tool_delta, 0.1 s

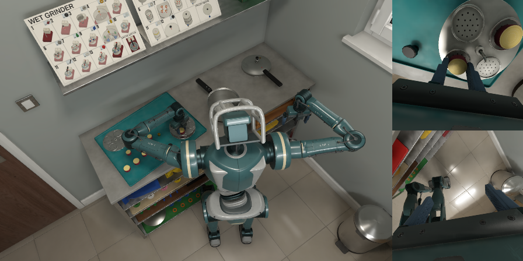R 447 1304 921, 0 100 0, 100 0 7, 110. L -190 1430 982, 0 100 0, 69 0 72, 37. Base. Camera 1498, -6 82 56, 100 7 0

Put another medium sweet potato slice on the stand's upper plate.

L501500504500500500510 B500500500
